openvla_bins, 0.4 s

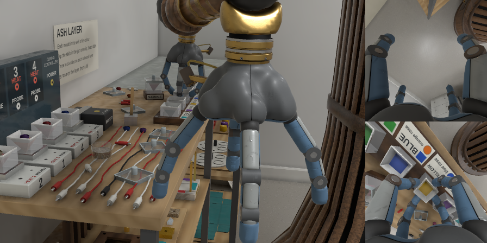R -1 -109 1614, -8 93 35, -17 33 -93, 49, tips 0 -35 178, 34 0 178, 0 34 178, -34 0 178. L 79 95 619, -3 96 27, 2 -27 96, 195, tips 0 110 179, 110 0 179, 0 -110 179, -110 0 179. Camera 399, 3 -96 -27

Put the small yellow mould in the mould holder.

125 131 132 115 130 119 61 128 125 129 132 128 130 128 133 130 123 128 130 128 128 128 128 128 128 255 128 128 128 128 128 128 128 128 128 128 128 128
